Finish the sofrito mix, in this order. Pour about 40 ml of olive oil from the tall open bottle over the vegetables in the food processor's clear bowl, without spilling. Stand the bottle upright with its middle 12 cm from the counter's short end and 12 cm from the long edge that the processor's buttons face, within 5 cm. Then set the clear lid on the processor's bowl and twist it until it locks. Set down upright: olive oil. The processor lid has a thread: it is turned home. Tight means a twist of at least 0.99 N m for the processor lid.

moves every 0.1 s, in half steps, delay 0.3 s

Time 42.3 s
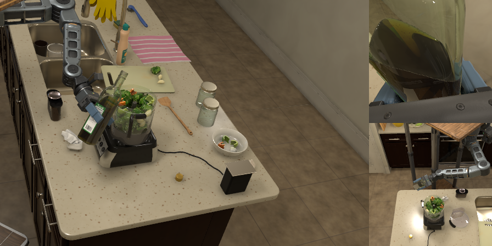C538 R483762567566524429455437437066e415726691

R491492507470500519500
R492490504470500519500
R492486499470500519500
R492486497472500520500
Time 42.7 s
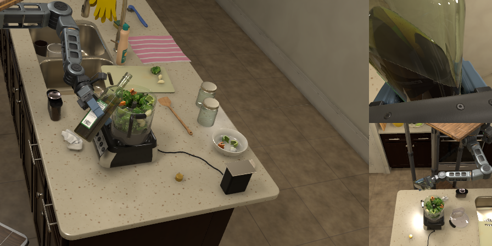C538 R482762570563519425465421450066e412735695

R493486495475500517500
R494486494478500514500
R495488496484500509500
R497490497491500507500
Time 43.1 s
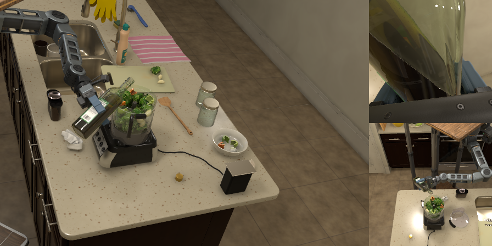C538 R481760570560511421479407471066e408749697

hold
hold
hold
hold
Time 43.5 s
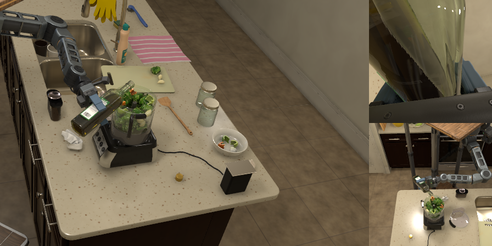C538 R481759570560509420485404478066e407753697

hold
R494494498
hold
hold
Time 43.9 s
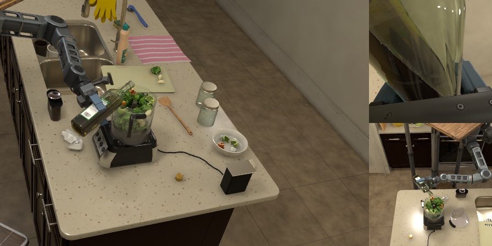C538 R481759570560509420485404478066e407753697

hold
hold
hold
hold
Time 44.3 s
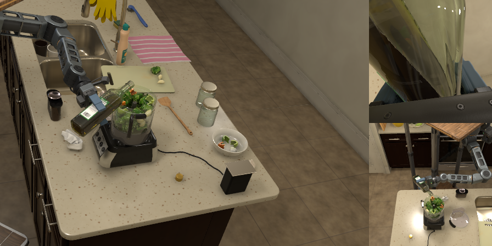C538 R481759570560509420485404478066e407753697

hold
hold
hold
R497492497495500502500
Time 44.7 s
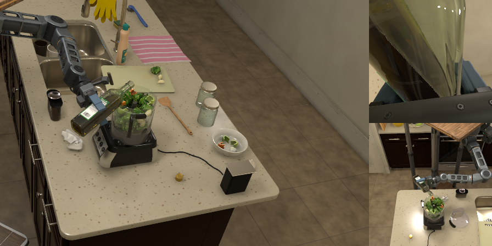C538 R481759570560509420485404478066e407753697

R497490497490500505500
R497488497489500507500
R496486499492500506500
R496484499494500506500
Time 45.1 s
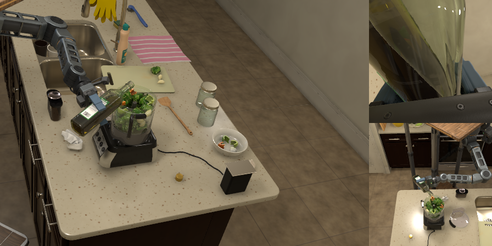C538 R481759570560507420487403481066e406755697

R497486497494500506500
R497486497492500504500
R497488497493500502500
R496488499495500502500
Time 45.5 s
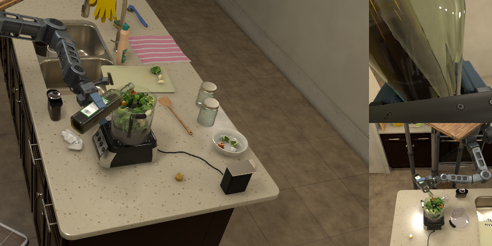C538 R481757570559506420491401487066e406756697

R496488499494500504500
R496488499494500504500
R496486499497500503500
R496486499497500503500
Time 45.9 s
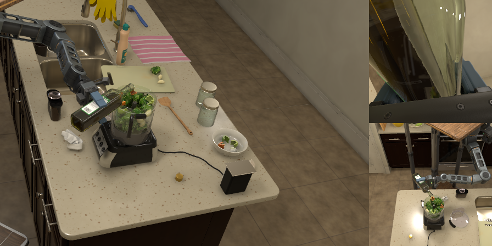C538 R480756569559503419493401491066e405759696

R497486497
R497488497497500501500
R496490499497500501500
hold
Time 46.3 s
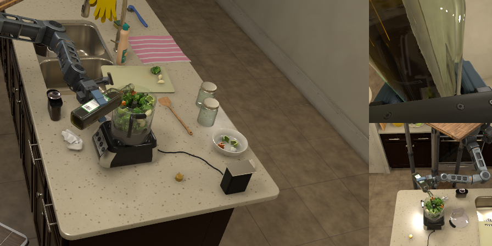C538 R480754569559502419496400494066e405759696

hold
hold
hold
hold
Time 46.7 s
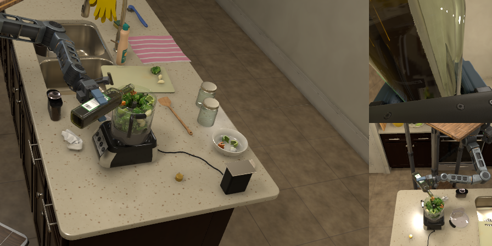C538 R480753569559502419497400496066e405759696

hold
hold
hold
R499500497503500497500
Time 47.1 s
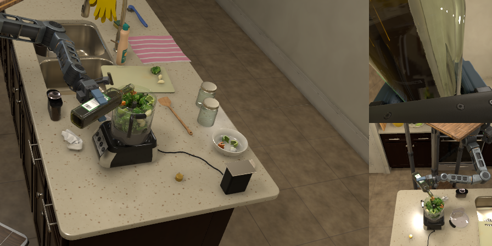C538 R480753569559502419497400495066e405759696

R499506497508500496500
R498512499511500493500
R497512501514500490500
R497514501519500488500
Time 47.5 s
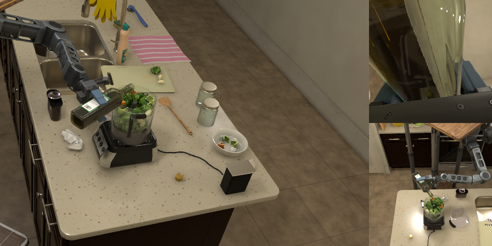C538 R481755569559503419495400493066e405759696

R499514502522500486500
R499508502519500488500
R499504502514500490500
R497502501517500487500
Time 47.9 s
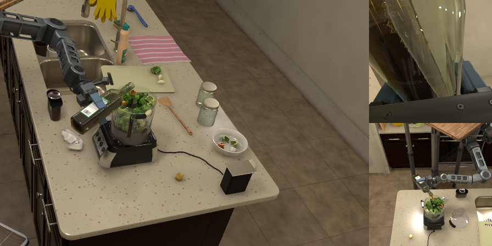C538 R481759570560508420486403481066e406754697

R499504502525500483500
R502504501530500481500
R503502499530500481500
R502500494530500481500
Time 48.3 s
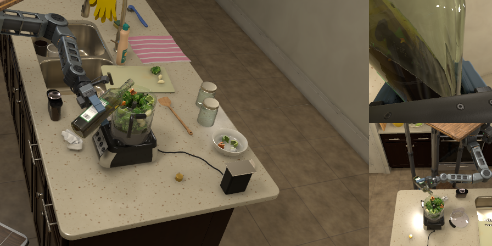C538 R481761571561512422476409467066e408748697

R501498492530500481500
R502496488530500481500
R503492484529500478500
R504490482531500479500
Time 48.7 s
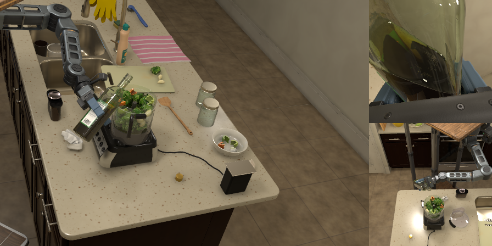C538 R482762570563520425463423448066e412735695

R503494480530500481500
R504502472530500481500
R502516465530500481500
R499536449528500480500
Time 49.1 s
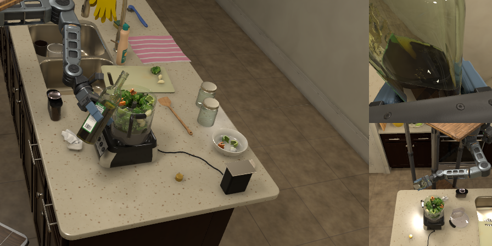C538 R484762566567525430452443433066e416722688

R498554438526502481500
R495568430522502485500
R495574430522502486500
R493576430519502488500
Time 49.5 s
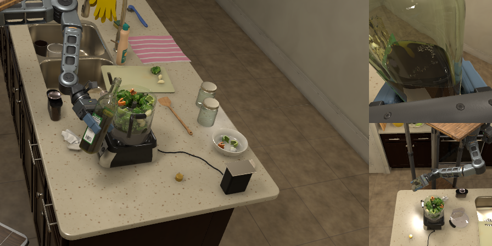C538 R484770556571529435445465424066e423719674

R493576430519502488500e525536409
R493576430519502488500
R492572432519502488500
R494566445516502491500
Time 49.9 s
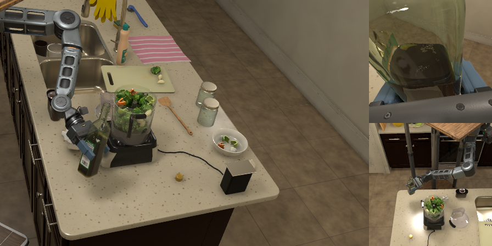C538 R484787542573530439441483421066e428727656

R495558460512500491500
R496546475506500494500
R495540483505500498500
R496534492
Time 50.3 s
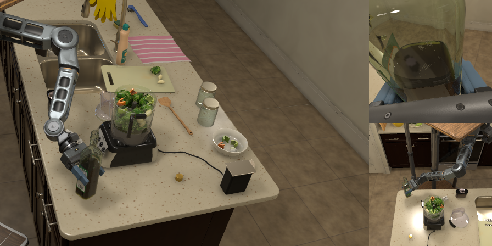C538 R483802530575531441439497421066e429737640

R494532494e496524486
R497528497e496522486
R496520499
R497510501
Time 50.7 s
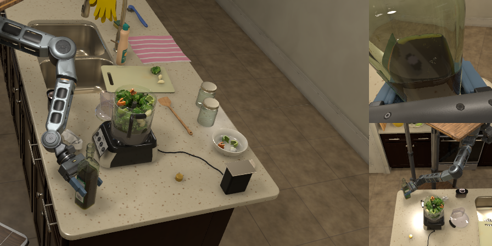C538 R482811528575531442439499420066e428743636

hold
hold
hold
hold
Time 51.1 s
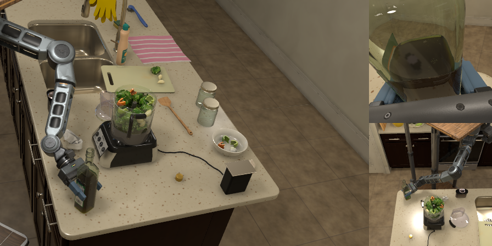C538 R483814527575531442439499420066e428745635

hold
hold
hold
hold
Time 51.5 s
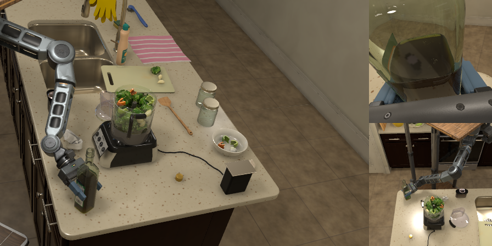C538 R483814527575531442439499420066e428745635

R496500499501500498528
hold
hold
hold
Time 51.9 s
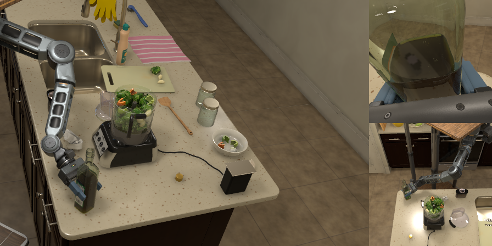C538 R482814527576531442439500420066e428746635

R498496499500500500500
hold
hold
hold
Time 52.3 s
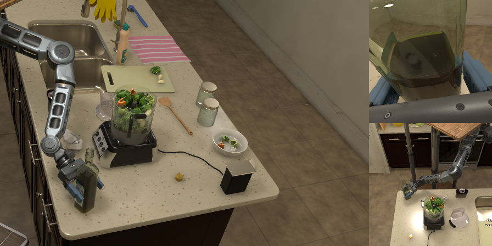C538 R482814527576531442439500420094e428746635

R491492501
R479486512
R461478527
R438470544
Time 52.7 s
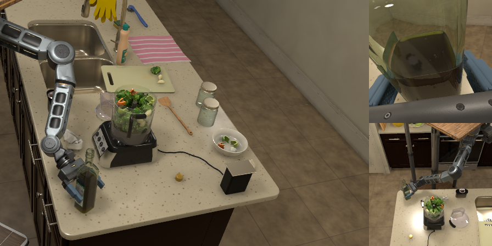C538 R482814528576531442439500421094e428746635

R423462558e501466564
R425460569502502501500e498456571
R436462579503502503500e493454580
R452466594504504506500e485452590
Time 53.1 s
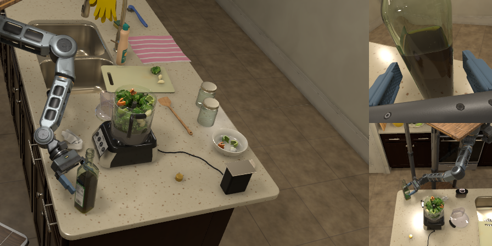C538 R471809537576531442439500420094e428741645

R467468601504504506500e479446596
R476470606506504506500
R478472605506504506500
R479472607506506508500
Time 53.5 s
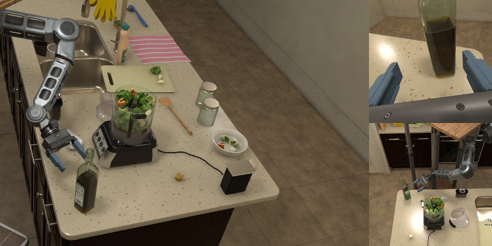C538 R461802556573535441437500422094e426730664

R482472606506506508500e447430596
R485474609506504506500e441430590
R488476608506504506500e434438587
R491480609506506506500
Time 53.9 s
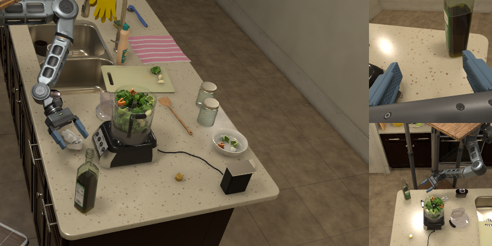C538 R457796579569541440435500424094e418717685

R495482611506506506500e412470594
R502486611505504504500e406486592
R507488608505504504500e408490580
R511492608505506504500e413492567
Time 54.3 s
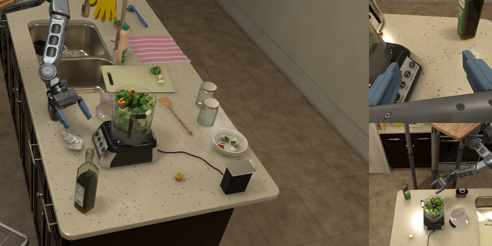C538 R456793603565547440432500427094e402707704

R516494607505506504500
R519498608504504501500
R524500608504504501500
R528504607504504501500
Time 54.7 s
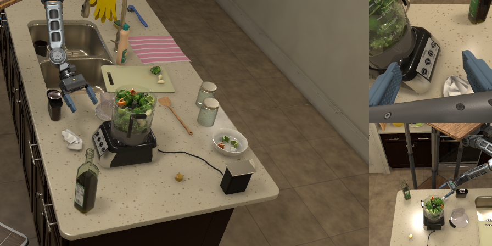C538 R459791626561551440429501429094e384705720

R531504604504506501500
R533506605504504501500
R531506600504504501500
R528506588504504501500
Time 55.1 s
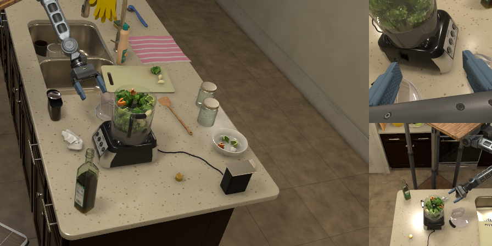C538 R466792649558553439427502432094e369714730

R522504571
R514500545503502499500
R509498524
R503498510
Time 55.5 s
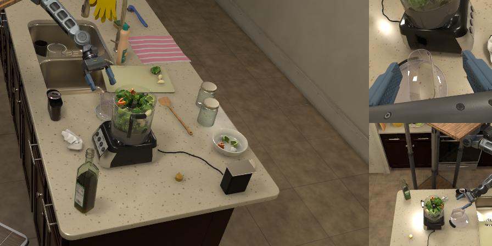C538 R472794669556555439425503434094e363724733

hold
hold
hold
hold
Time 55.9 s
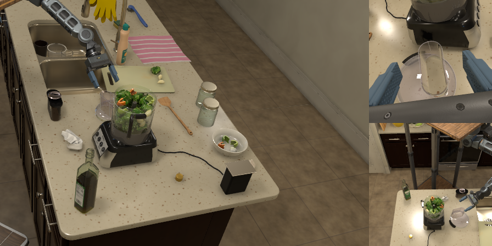C538 R473794672556555439425504434094e362726734

hold
R501496496
hold
R501496496
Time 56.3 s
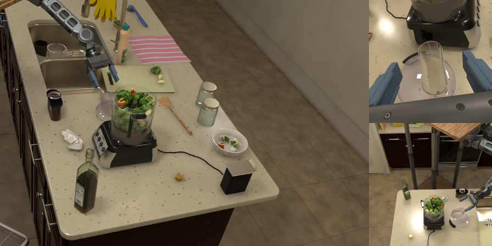C538 R473794672556555439425504434094e362726734

hold
hold
hold
hold
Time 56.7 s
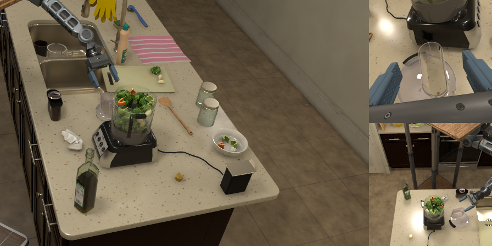C538 R474794672556555439425504434094e363726734

hold
hold
hold
hold
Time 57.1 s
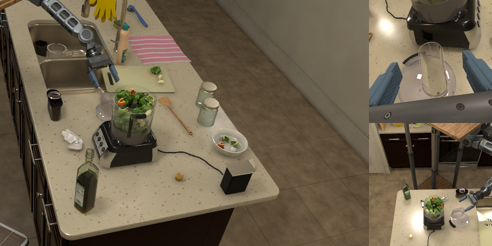C538 R474794672556555439425504434094e363726734

hold
hold
hold
hold
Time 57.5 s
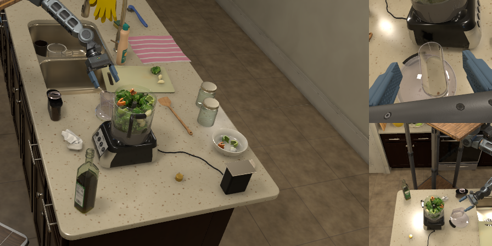C538 R474794672556555439425504434094e363726734

hold
hold
hold
hold
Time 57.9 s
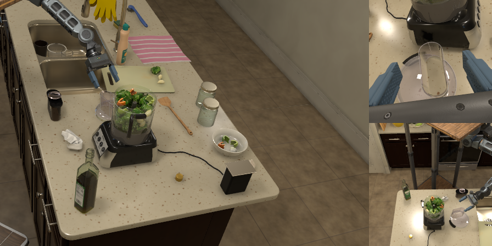C538 R474794672556555439425504434094e363726734

hold
hold
hold
hold
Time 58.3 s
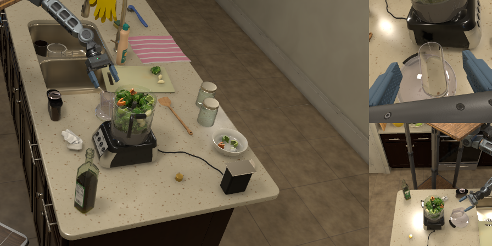C538 R474794672556555439425504434094e363726734

hold
hold
hold
hold
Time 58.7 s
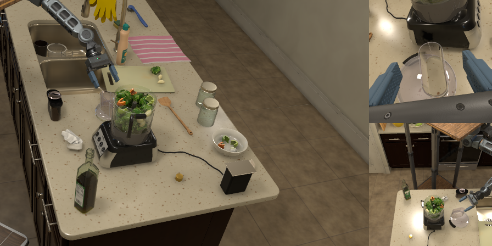C538 R474794672556555439425504434094e363726734

hold
hold
hold
hold
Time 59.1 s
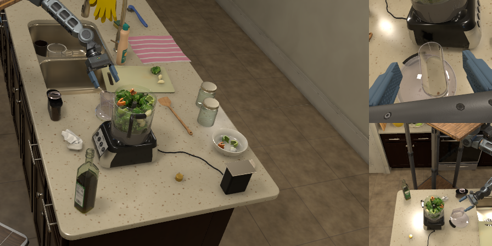C538 R474794672556555439425504434094e363726734

hold
hold
hold
hold
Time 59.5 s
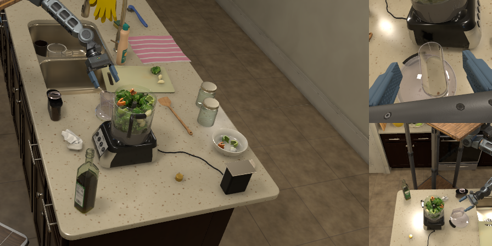C538 R474794672556555439425504434094e363726734

hold
hold
hold
hold
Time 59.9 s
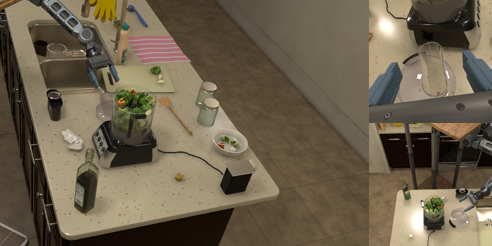C538 R474794672556555439425504434094e363726734

hold
hold
hold
hold
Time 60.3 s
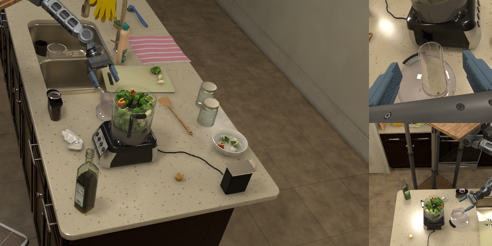C538 R474794672556555439425504434094e363726734

hold
hold
hold
hold
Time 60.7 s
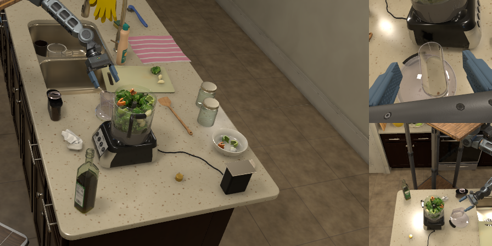C538 R474794672556555439425504434094e363726734

hold
hold
hold
hold
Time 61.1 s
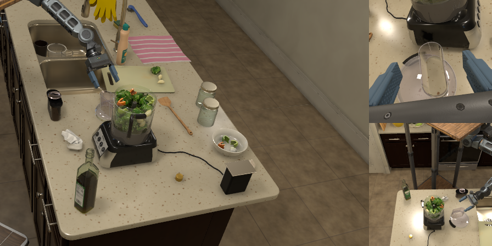C538 R474794672556555439425504434094e363726734

hold
hold
R504510495
R510526489
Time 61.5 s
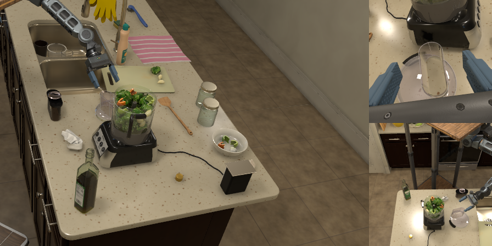C538 R474794672556555439425504434094e363726734

R517544483
R519556481499500502500
R519558483
R516552484
